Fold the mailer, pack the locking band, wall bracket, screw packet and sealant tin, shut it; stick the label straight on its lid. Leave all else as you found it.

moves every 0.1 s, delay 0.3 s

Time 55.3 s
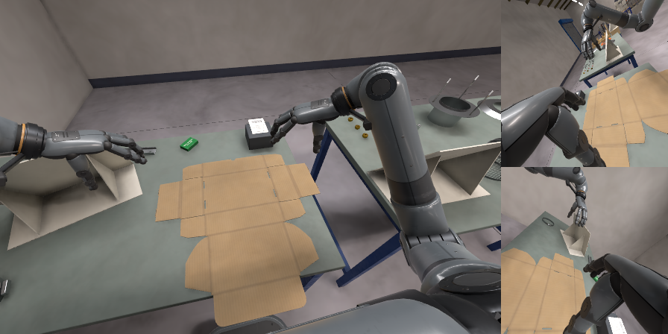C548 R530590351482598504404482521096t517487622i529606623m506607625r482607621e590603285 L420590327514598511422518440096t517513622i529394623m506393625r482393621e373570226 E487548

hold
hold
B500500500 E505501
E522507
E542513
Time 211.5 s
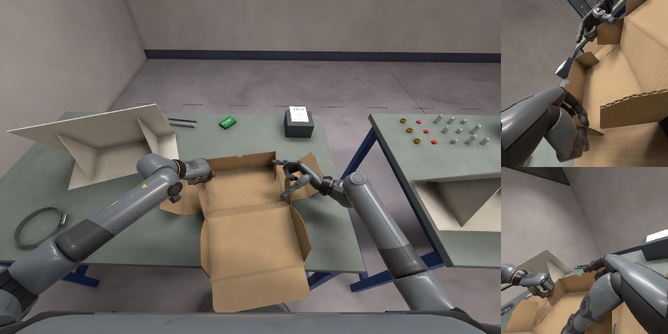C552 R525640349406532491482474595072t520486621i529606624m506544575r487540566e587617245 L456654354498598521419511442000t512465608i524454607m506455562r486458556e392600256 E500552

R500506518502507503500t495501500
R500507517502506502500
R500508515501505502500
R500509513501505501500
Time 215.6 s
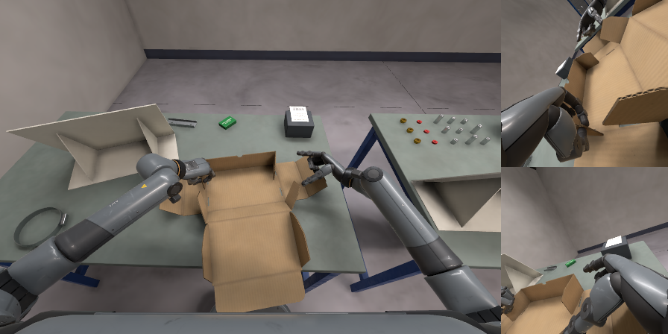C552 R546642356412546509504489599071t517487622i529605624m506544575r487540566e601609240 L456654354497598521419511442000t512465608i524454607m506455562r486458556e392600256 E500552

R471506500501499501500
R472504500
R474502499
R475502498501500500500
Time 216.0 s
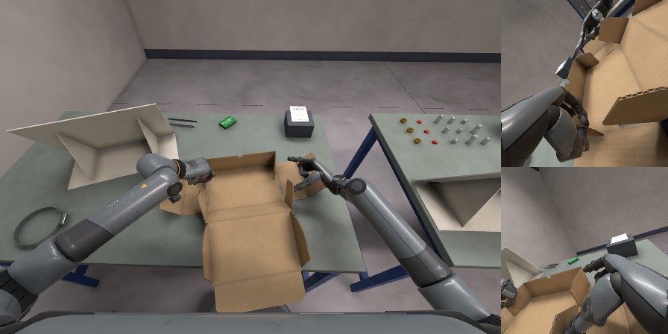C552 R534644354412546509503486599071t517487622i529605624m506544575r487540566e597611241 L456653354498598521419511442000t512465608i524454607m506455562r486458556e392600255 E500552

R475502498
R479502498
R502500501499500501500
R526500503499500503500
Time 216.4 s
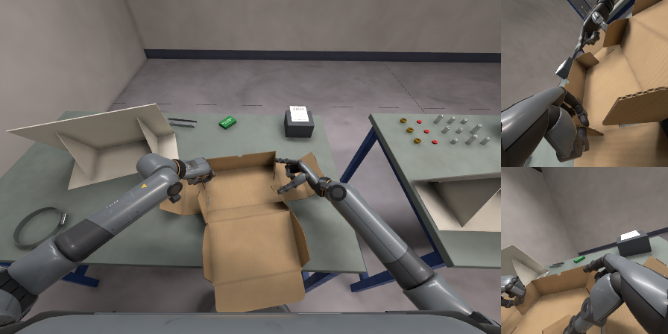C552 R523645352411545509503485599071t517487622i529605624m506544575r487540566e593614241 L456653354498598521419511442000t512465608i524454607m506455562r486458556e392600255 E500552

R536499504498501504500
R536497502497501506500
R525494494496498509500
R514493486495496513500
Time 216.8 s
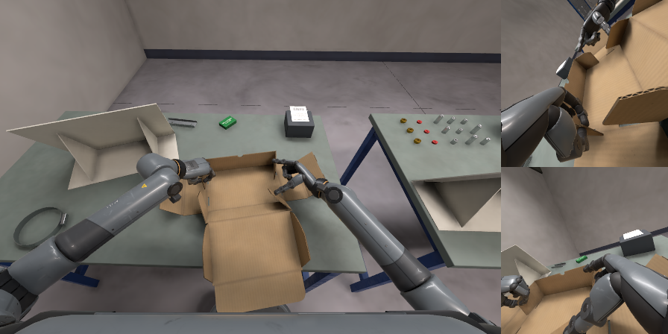C552 R527644352410543510504486599071t517487622i529605624m506544575r487540566e597611240 L456653354498598521419511442000t512465608i524454607m506455562r486458556e392600255 E500552

R502497481495497514500
R492503479495498513500
R483507480495499512500
R477509483495499510500
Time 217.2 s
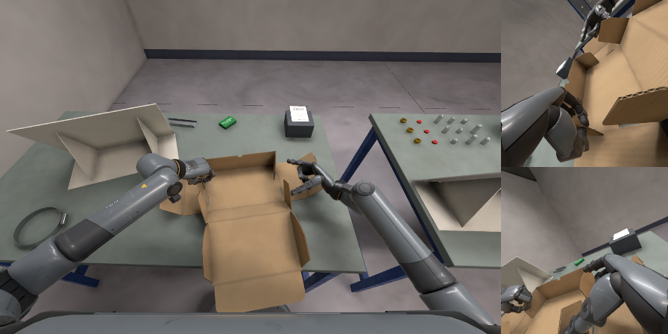C552 R537641347404529505503492600071t517487622i529605624m506544575r487540566e596612234 L456653354498598521419511442000t512465608i524454607m506455562r486458556e392600255 E500552

R475507490496499508500
R477503497497500506500
R485502500
hold
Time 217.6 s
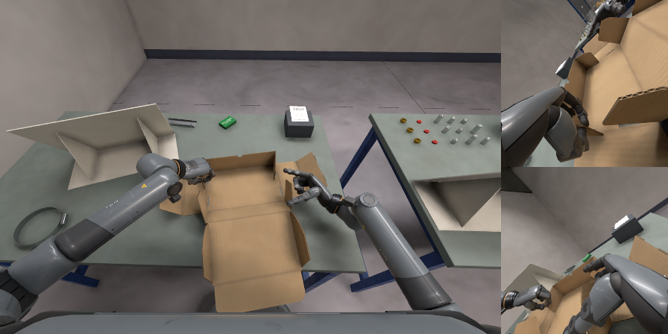C552 R529643338401513502502500600071t517487622i529605624m506544575r487540566e590615228 L456653354498598521419511442000t512465608i524454607m506455562r486458556e392600256 E500552

hold
hold
R499504507
R498507512
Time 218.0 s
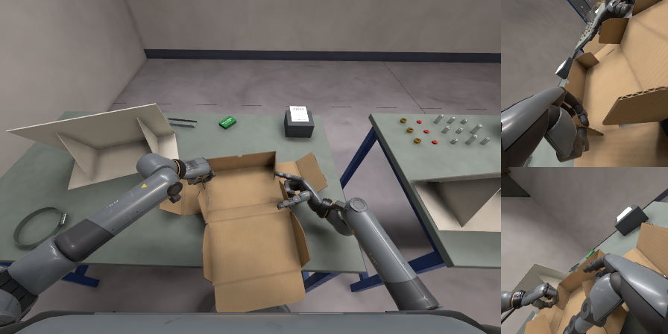C552 R524643337400509502502502600071t517487622i529605624m506544575r487540566e589616228 L456653354498598521419511442000t512465608i524454607m506455562r486458556e392600255 E500552

R497504515
R497501516
R497498518
R497499519
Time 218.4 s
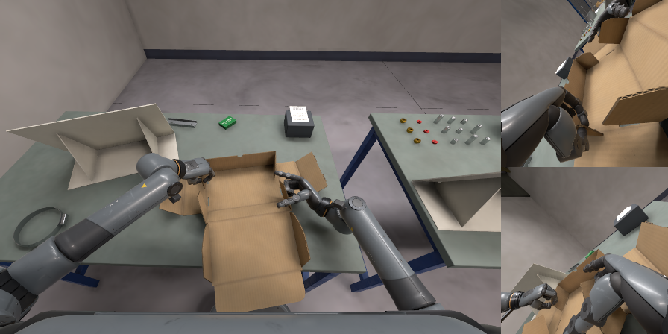C552 R523644340400509502502502600071t517487622i529605624m506544575r487540566e587617231 L456653354498598521419511442000t512465608i524454607m506455562r486458556e392600256 E500552

R496500520
R496501520
R496503519e498500518
R496505519
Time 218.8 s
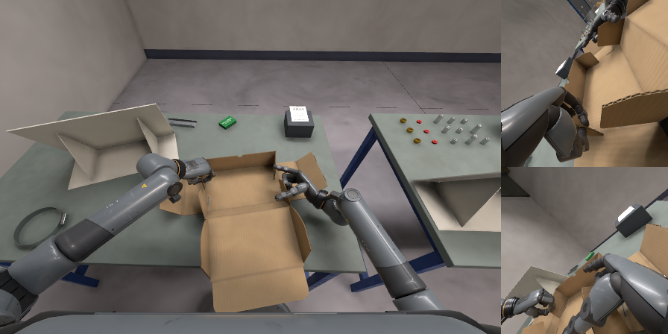C552 R522643347400509502502502600072t518486622i529605624m506544575r487540566e586618238 L456653354497598521419511442000t512465608i524454607m506455562r486458556e392600256 E500552

R496506518t498502500
R495507517499500500500t497502500
R496509515t496502500
R496511512499500500500
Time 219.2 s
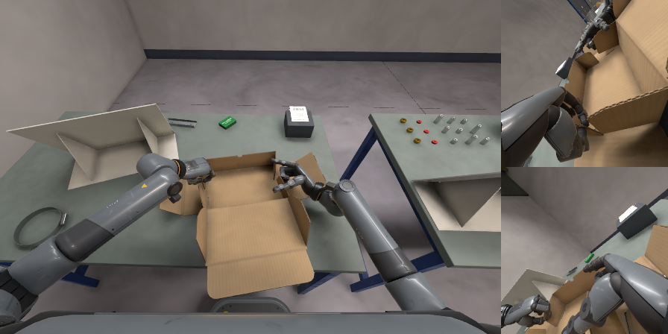C552 R521643354400509502502502600072t519486622i529605624m506544575r487540566e585618246 L456653354497598521419511442000t512465608i524454607m506455562r486458556e392600256 E500552

R497511507t495501500
R499511503t494501500
R500510501
Rt492499499
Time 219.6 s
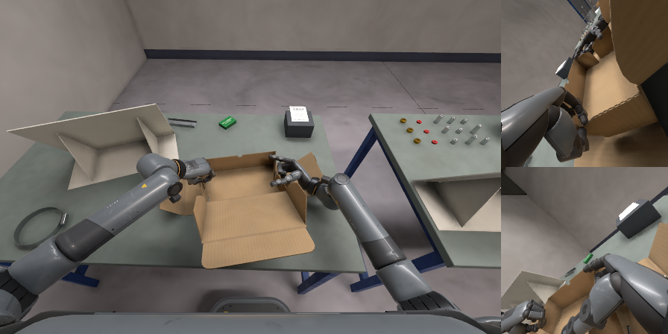C552 R519645359400509501502504600070t520488622i529605624m506544575r487540566e583618251 L456653354498598521419511442000t512465608i524454607m506455562r486458556e392600256 E500552

Rt491498498
Rt490498498
Rt489498497
Rt489499498
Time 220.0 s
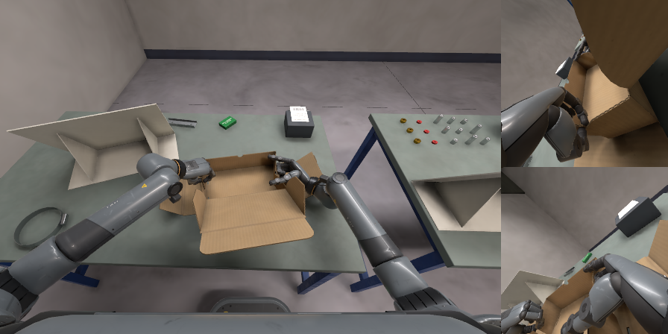C552 R519646360400509501502504600069t521490623i529605624m506544575r487540566e583618251 L456653354498598521419511442000t512465608i524454607m506455562r486458556e392600256 E500552

Rt489500498
Rt488501499
Rt488502499
Rt488502500
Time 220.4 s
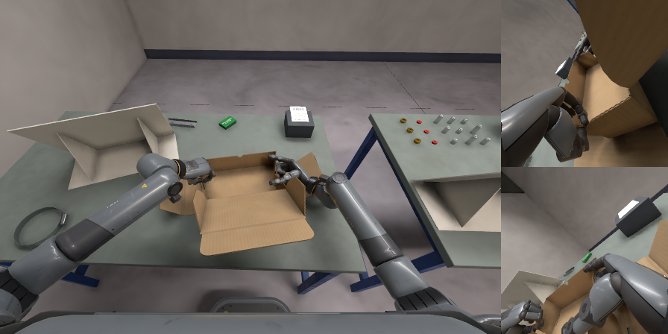C552 R519646360400509501502505600068t520490622i529605624m506544575r487540566e583618251 L456653354498598521419511442000t512465608i524454607m506455562r486458556e393600256 E500552

hold
Rt488500499
hold
hold
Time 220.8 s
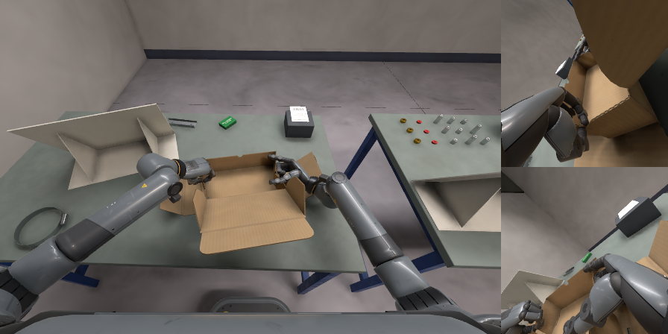C552 R519646360400510501502505600065t519493623i529605624m506544575r487540566e583618251 L456653354498598521419511442000t512465608i524454607m506455562r486458556e393600256 E500552

hold
hold
hold
Rt488500498
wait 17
Rt489499499
hold
hold
hold
hold
hold
hold
hold
hold
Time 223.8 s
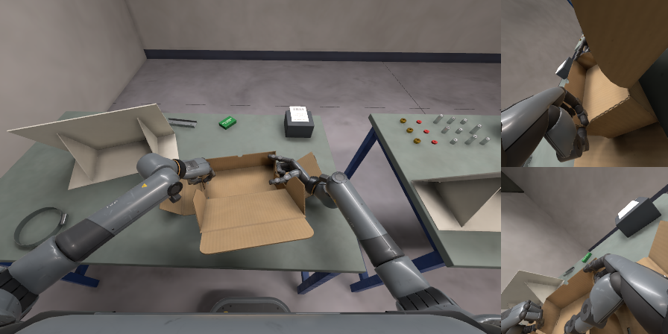C552 R519646360400510501502505600063t518495623i529605624m506544575r487540566e584617251 L456653354498598521419511442000t512465608i524454607m506455562r486458556e393600256 E500552

hold
hold
hold
hold
hold
Rt490500498
hold
hold
Rt490500499
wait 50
R501510499 Lt505490495i500506495m500500501
R501511498 Lt501498499i500502499
R501512497 Lt500501500i500499500m500500501
R501513497t490499499 L498513499t500502500
L499510499i500498501
L500506500t500502499i500497501
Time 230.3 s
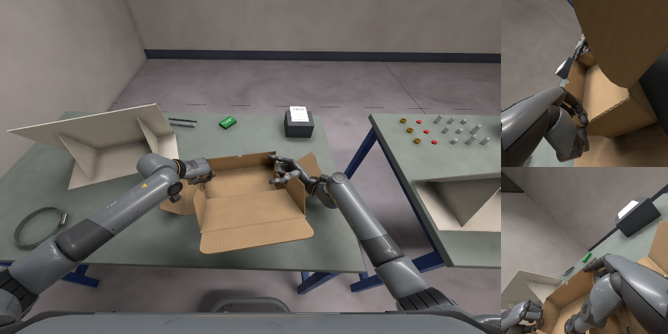C552 R519646360400510501502505600062t519496623i529605624m506544575r487540566e584618251 L456653354498598521419511442000t512466609i524454608m506455562r486458556e393600256 E500552

Rt487498498 L500498500t502506499i501490501m500501503r500501502
L501488500t503510501i501484501m500501505r500501505
Rt486499498 L501473502t504513500i502481500m500500506r500503507
Rt486500498 L498464502499500499500t504513502i502481500m500500506r500502507
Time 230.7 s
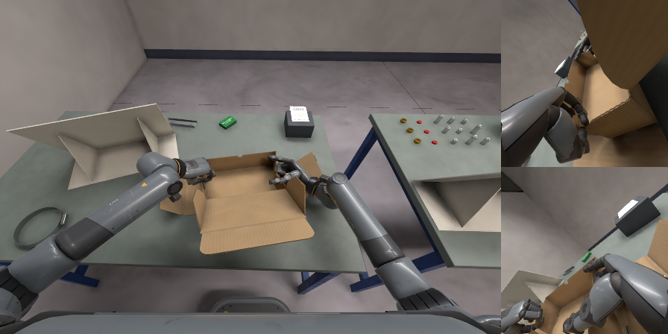C552 R520646359401510501502505600064t520495623i529606624m506544575r487540566e584617250 L456653353497598518419509442001t512469608i524449608m506455564r486458557e392600256 E500552

Rt485500498 L483469498501502494500t502516509i502482504m500500506r500501505e483483489
L467478494503504488500t500516514i501482512m500501505e477478475
Rt484499498i500499500 L462484493504505485500t500519512i501484515r500499502
L464485494505505485500t500518505i501483510
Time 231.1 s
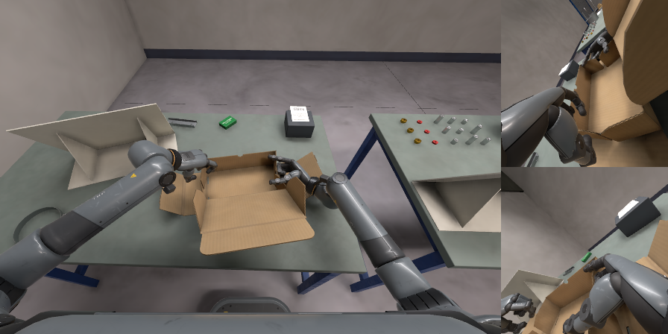C552 R519646359401510501502505600064t520495623i529606624m506544575r487540566e584617250 L451639352504598519419514443033t517488614i527422612m506456572r487460565e387594255 E500552

L468488496505504485500t501515500i501487505m500500501
Rt485500498 L472491496505504485500i501490501
L474495496505505485500i501492499
Rt484500498 L474499496505505485500
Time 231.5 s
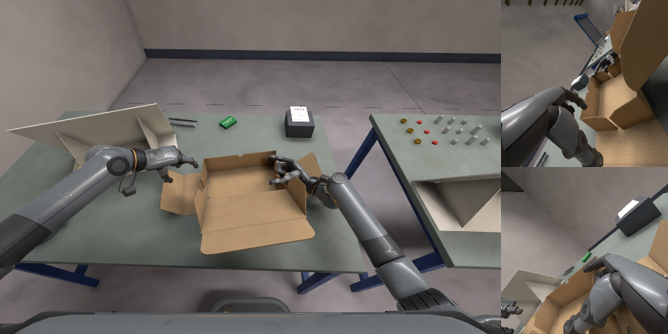C552 R520646359401510501502505600064t519494623i529605623m506544575r487540566e584617250 L439632349524594525420534450063t517508623i528402625m506456574r487459567e381587244 E500552

L474504496505505484500t500501500
L475508497505505484500
Ri500499500 L474514497505505485500
L476518497504504486500
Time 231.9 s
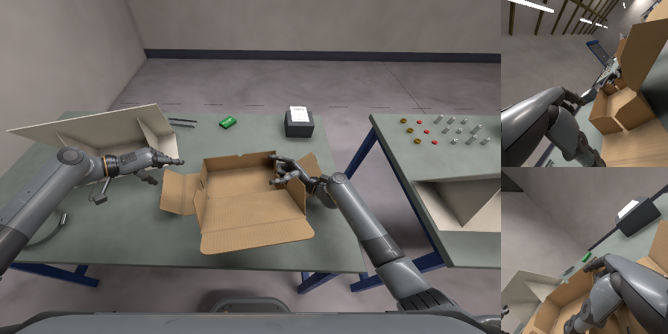C552 R520646359401510501502505600065t518494623i529605623m506544575r487540566e584617251 L427631346549581531429558461071t517513622i529395624m506456575r487459567e385594238 E500552

L486513498502503492500
Ri500498500m500501500
Ri500497501
Ri500496502 L501501502499500500500
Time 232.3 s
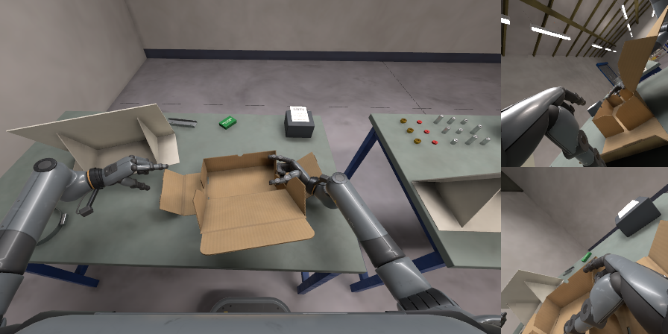C552 R520646359401510501502505600064t518493623i529604623m506544575r487540566e585617250 L419635344563571532437571468072t517513622i529394624m506456575r487459567e391601241 E500552

Ri499495502
Ri499493502
Rm500499500
Ri500495501
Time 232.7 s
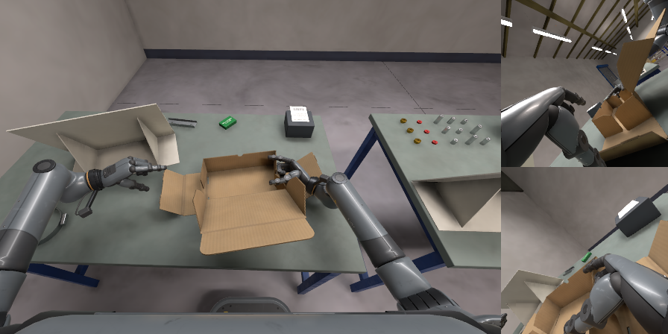C552 R520646359401510501502505600064t518493623i529602625m506544575r487540566e584617250 L419635344563571532437571468072t517513622i529394624m506456575r487459567e391601241 E500552

hold
Lm500500508r500501503
Lm500492528r501503519
Lm500465545r499480545
Ri500497501 Lm500443539r496447550
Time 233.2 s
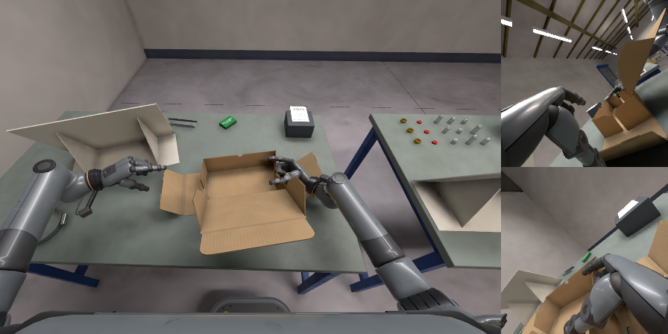C552 R520646359401510501502505600061t518493623i528597626m506544575r487540566e584617250 L419635344563571532437571468071t517513622i529394624m506457577r487460567e391601241 E500552

Lm500446520r495434532
Lm500473504
Ri500498500 Lm500487499r498481499
Ri500499500 Lr499493499
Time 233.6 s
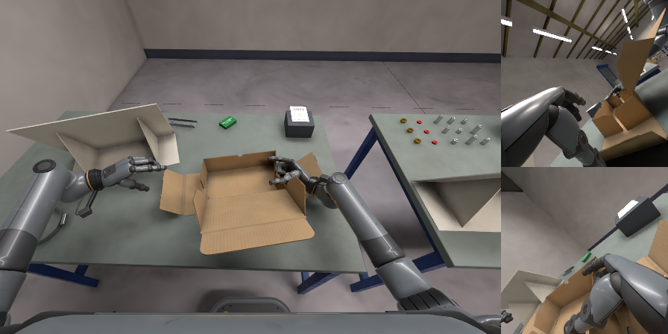C552 R520646359401510501502505600060t518493623i528596626m506544575r487540566e584617250 L419635344563571532437571468096t517513622i529394624m506406625r484415623e391601241 E500552

Lm500496500
Ri500501500
hold
hold
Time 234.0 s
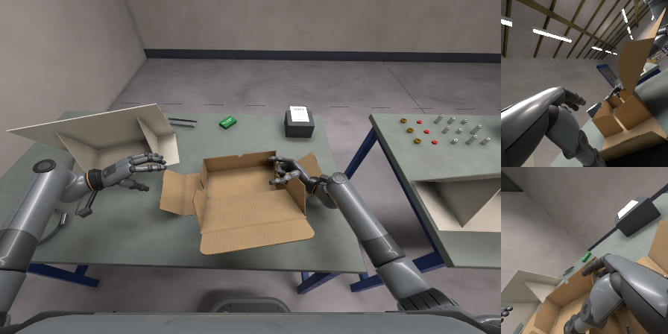C552 R520646359401510501502505600060t518493623i528597626m506544575r487540566e584617250 L419635344563571532437571468096t517513622i529394624m506393625r482393621e391601241 E500552

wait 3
Ri500500499
hold
Ri500501500
Ri500501500
Ri500499501
hold
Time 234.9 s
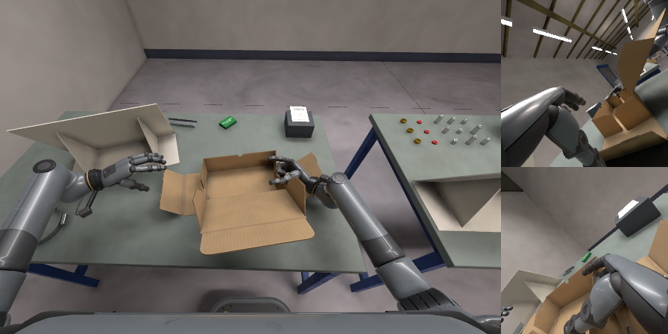C552 R520646359401510501502505600061t518493623i528598625m506544575r487540566e584617251 L419635344563571532437571468096t517513622i529394624m506393625r482393621e391601241 E500552

hold
Ri500498500
hold
Rm500501500
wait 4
Ri500498501m500500501
hold
hold
Ri500498500m500499500
hold
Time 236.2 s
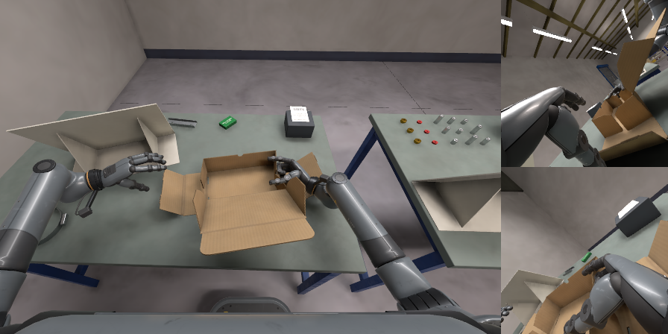C552 R520646359401510501502505600061t518493623i528597626m506544575r487540566e584617250 L419635344563571532437571468096t517513622i529394624m506393625r482393621e391601241 E500552

Ri500499500
Ri500501500
Rm500500499
hold
Ri500499500
Rm500501500
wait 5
Ri500499500
Rm500499500
hold
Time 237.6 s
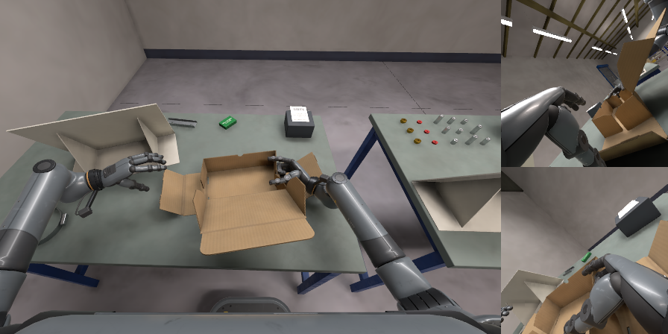C552 R520646359401510501502505600060t518493623i528596626m506544575r487540566e584617250 L419635344563571532437571468096t517513622i529394624m506393625r482393621e391601241 E500552

hold
Ri500499501
Ri500498501
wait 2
Ri500499500
hold
Ri500500499
hold
Ri500501500
Ri500501500
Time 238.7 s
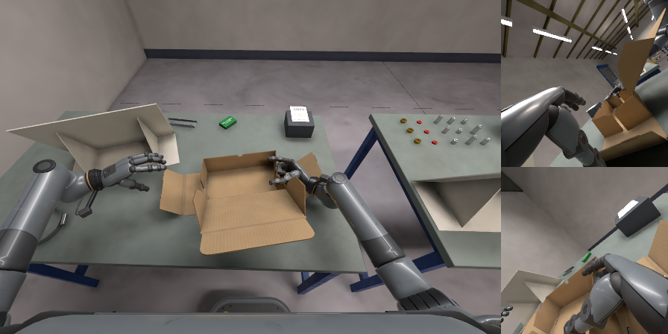C552 R520646359401510501502505600060t518493623i528596626m506543575r487540566e584617250 L419635344563571532437571468096t517513622i529394624m506393625r482393621e391601241 E500552

Ri500499501m500501500
hold
hold
Ri500498500m500500501
hold
Ri500499500
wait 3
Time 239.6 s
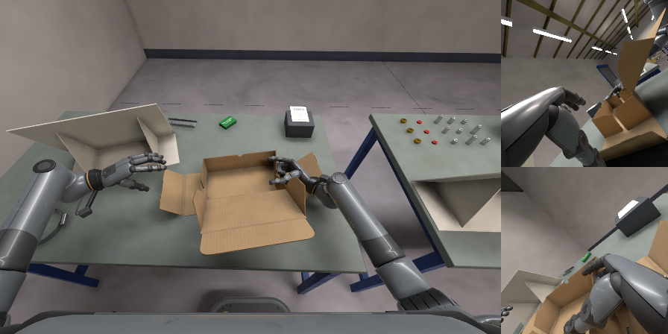C552 R520646359401510501502505600060t518493623i528596626m506543575r487540566e584617250 L419635344563571532437571468096t517513622i529394624m506393625r482393621e391601241 E500552

hold
hold
hold
Rm500500499
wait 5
Rm500499500
hold
hold
L504519504
L509535506
Rm500500501 L519534507
L529525507e511509506
Ri500499500m500501501 L535515507500504501500e508506510
Rm500501500 L537507507500508501500e508504515
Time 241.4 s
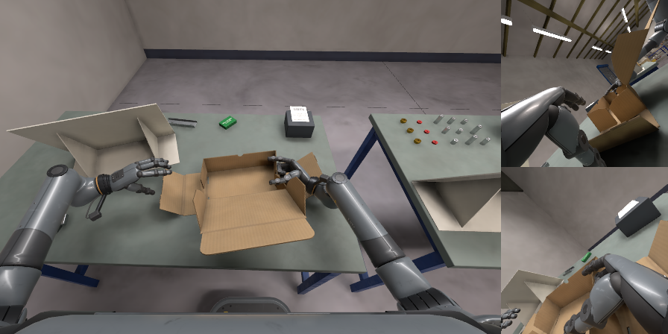C552 R520646359401510501502505600060t518493623i528596626m506543575r487540566e585617250 L423646346564570532437571468096t517513622i529394624m506393625r482393621e395605245 E500552

L528503506500508500500
Ri500499500 L517501504500505500500
L511501503500504500500
Ri500499501 L510500503500504500500
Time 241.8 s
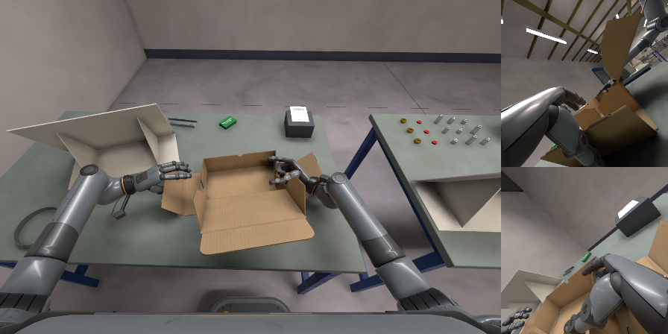C552 R520646359401510501502505600060t518494623i528596626m506544575r487540566e584617250 L437650348566571526434571474096t517513622i529394624m506393625r482393621e399607250 E500552

Ri500498501 L509495503
L508490503499502500500
L508486503500503500500t500497501
Ri500499500 L508484503500503500500
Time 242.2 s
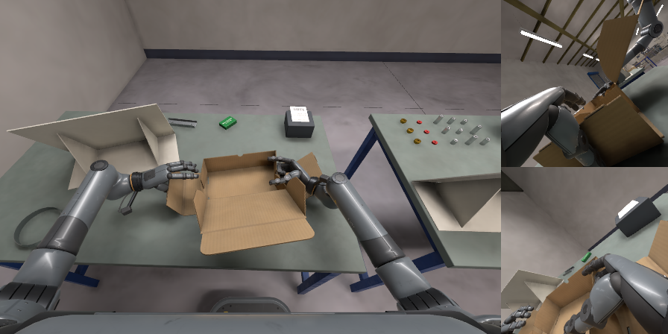C552 R520646359401510501502505600061t518493623i528597626m506544575r487540566e584617250 L441649348567571523433571478096t517515621i529394624m506393625r482393621e400608252 E500552

R502513497 L510482504500503500500t501494502
Ri500501500 L514480504500504499500t501492503
L519477505500506499500t501491503
L524477506500507500500t501489504e498495513
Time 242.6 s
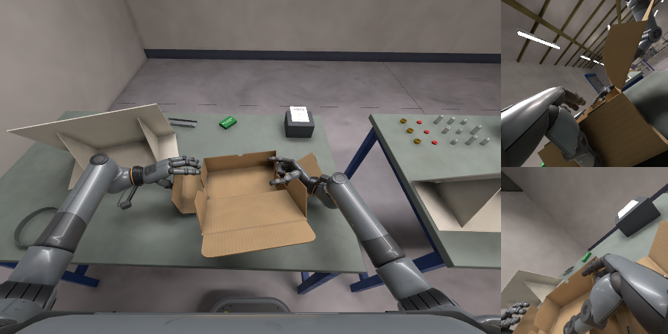C552 R520646359401510501502506600062t518491622i528595626m506544575r487540566e585617251 L445642349567571520432570480096t517518620i529394624m506393625r482393621e399606253 E500552

L527479507499507500500t501488504e499495514
Ri500500499 L529483507499506499500t501490504e503498513
Ri500501499 L531485507
Ri500502499 L531489507
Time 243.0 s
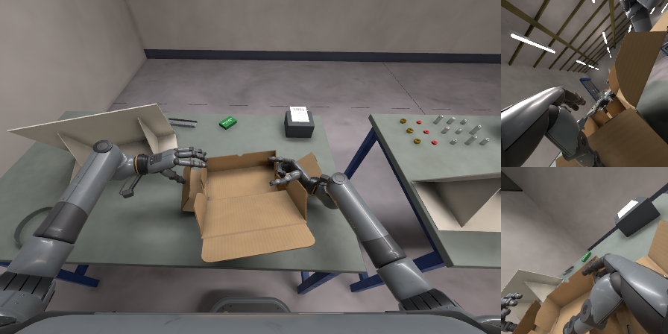C552 R520646359401511501502506600063t518492622i528597626m506544575r487540566e585617251 L454632350569571513430570487096t517513622i529394624m506393625r482393621e398604258 E500552

Rm500500499 L531494507t499503499
L532499507t499506498
Ri500501500 L529506507t499506498
Rm500499500 L524510506500500500500
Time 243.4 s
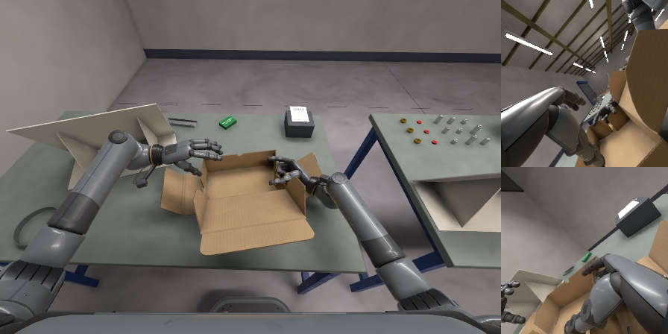C552 R520646359401510501502505600060t518494623i528597625m506544575r487540566e584617251 L467627352570571511430571489096t518507624i529394624m506393625r482393621e401605262 E500552

Ri500500501 L514508504
hold
Ri500499500
Ri500499500
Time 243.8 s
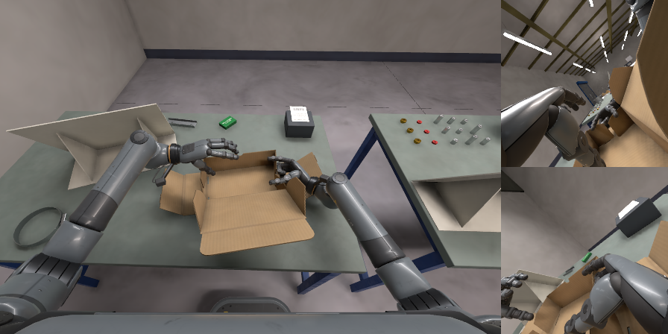C552 R520646359401510501502505600060t518494623i528597626m506544575r487540566e584617250 L477629353570571511430571489096t517512622i529394624m506393625r482393621e405607264 E500552

Ri500501499
Ri500503499 L501502502
Ri500503499
L501503503
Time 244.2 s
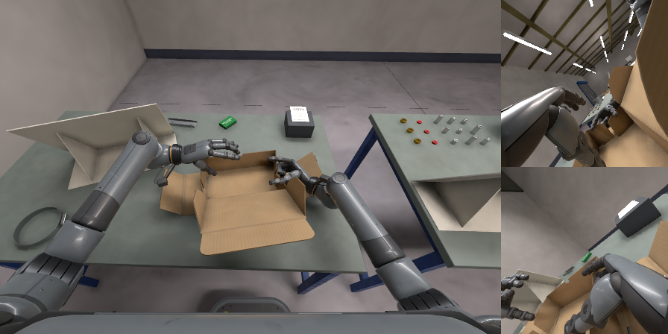C552 R520646359401510501502505600059t518494623i528597626m506543575r487540566e584617250 L477629353570571511430571489096t517513622i529394624m506393625r482393621e405607264 E500552

Rm500501500
hold
hold
Ri500501500
Ri500500499
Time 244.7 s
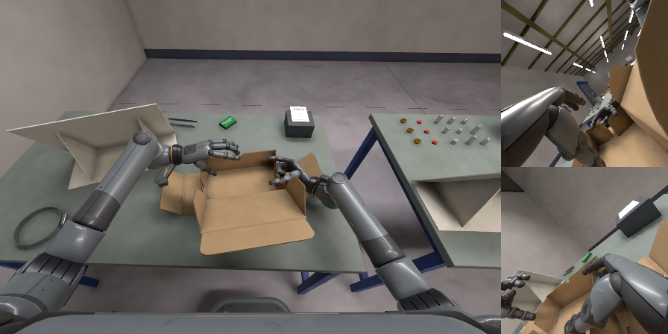C552 R520646359401510501502505600060t518494623i528597625m506544575r487540566e584617250 L477630354570571511430571489096t517513622i529394624m506393625r482393621e405607264 E500552

Ri500499500
Rt486500498
hold
Ri500499500
Rm500499501 L494491501t500488502i499509501m500505500r500505500
L481472500t500483502i499515501m500511500r501511500e483489496
Ri500499501 L468465497t500484501i499514501m500512500r501511500e477485492
L457471495500500499500t500490500i499511500m500512500r501510499e479487489
L451481495500498498500t500496500i500505500m500511500r501511500e482490484
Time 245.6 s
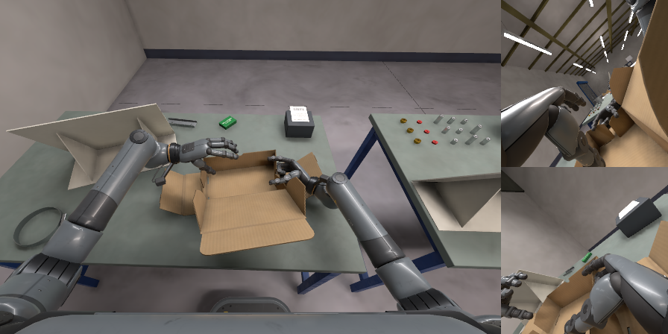C552 R519646359401510501502505600059t518494623i528595625m506543575r487540566e584617250 L473624353570571511430571489086t517503624i528404625m506398625r483399622e402605263 E500552

Rm500501499 L449488494500495498500t500498500i500503500m500505500r500504500e484493479
Ri500499500 L448495493500490498500i500499500m500501500r500505500e485495471
L447501493500485497500t500494500i500502500e488498464
Ri500501500 L449511494500484497500t500499500i500501500m500502500r500501500e493501465
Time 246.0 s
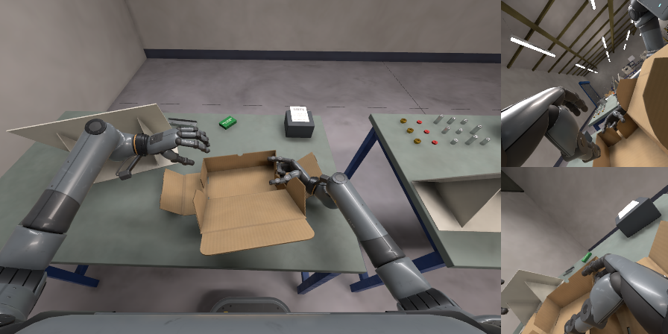C552 R520646359401510501502505600059t518494623i528595626m506543575r487540566e584617250 L452613350570569515432572487065t517493624i527413625m506412625r484411621e393600256 E500552

L455523494500488499500t500494500i500504500m500503500r500501500
Ri500501500 L463534496500492500500t500502500i500500499
Ri500501499 L472542497499494500500i500499500
Ri500502499 L484547499499496500500
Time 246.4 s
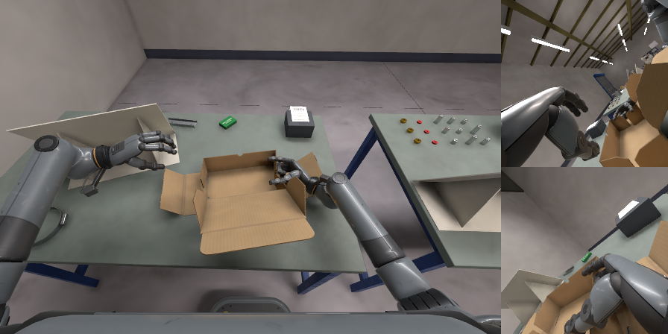C552 R520646359401510501502505600060t518494623i528597626m506544575r487540566e585617251 L430617346568567530439574473060t517490624i527415625m506413625r484413621e390600242 E500552

L496553501e513511508
L504542502e510508510
Rt487500498 L504521502
Rm500499501
